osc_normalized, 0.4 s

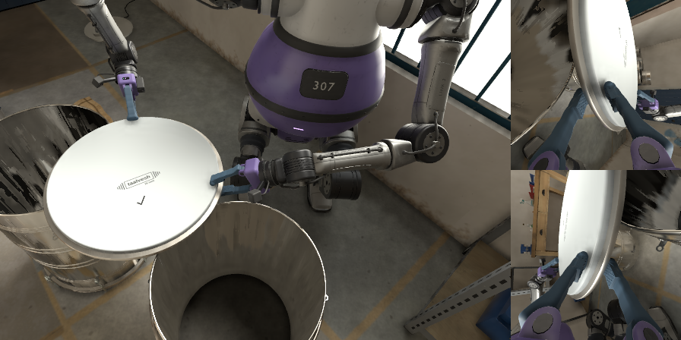R 183 -522 615, 85 30 -43, -39 -19 -90, 27. L 391 -238 617, 2 -88 -47, -7 -47 88, 28. Camera 863 -157 1305, -61 0 -79, -7 100 6

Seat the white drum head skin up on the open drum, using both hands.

[-0.376, -0.376, -0.040, 0.003, 0.008, -0.050, 1.00, -0.313, -0.423, -0.039, -0.014, -0.006, -0.058, 1.00]
